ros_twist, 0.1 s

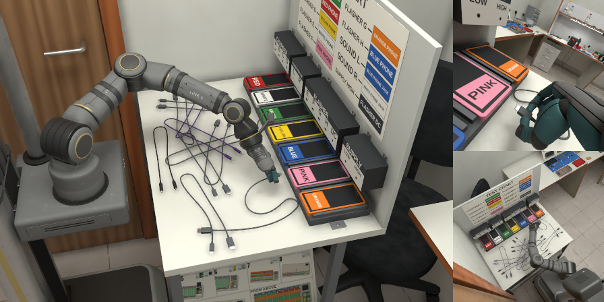R 583 -90 841, 37 2 -93, 1 -100 -2, 1, tips 15 29 90, 16 47 91, 5 38 53. Base. Camera 253 -997 1760, 16 74 -65, 97 -22 -1

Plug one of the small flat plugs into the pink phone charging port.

twist: {linear: {x: 0.030, y: -0.001, z: -0.024}, angular: {x: 0.00, y: 0.00, z: 0.00}}
gripper: {position: 0.001}
thumb: {thumb_x: 0.000, thumb_y: 0.000, thumb_z: 0.000}
index: {index_x: 0.000, index_y: 0.000, index_z: 0.000}
middle: {middle_x: 0.000, middle_y: 0.000, middle_z: 0.000}
cmd_vel: {linear: {x: 0.000, y: 0.000}, angular: {z: 0.00}}
